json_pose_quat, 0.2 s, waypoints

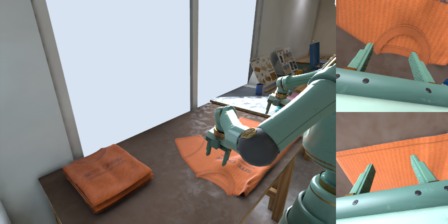R 389 -307 94, 16 0 -99, -99 -1 -16, 72. L 389 303 96, 17 -1 -99, -99 -1 -17, 72. Base. Camera -24 945 632, 68 -62 -39, -69 -73 -5
{"right": {"position": [0.389, -0.307, 0.094], "rotation": [0.056, -0.707, 0.702, -0.060], "gripper": 0.072}, "left": {"position": [0.389, 0.303, 0.096], "rotation": [0.057, -0.706, 0.703, -0.061], "gripper": 0.072}, "base": [0.000, 0.000, 0.000]}

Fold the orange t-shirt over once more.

{"right": {"position": [0.424, -0.306, 0.088], "rotation": [0.040, -0.708, 0.703, -0.045]}, "left": {"position": [0.424, 0.303, 0.089], "rotation": [0.042, -0.709, 0.702, -0.044]}, "base": [0.000, 0.000, -0.001]}
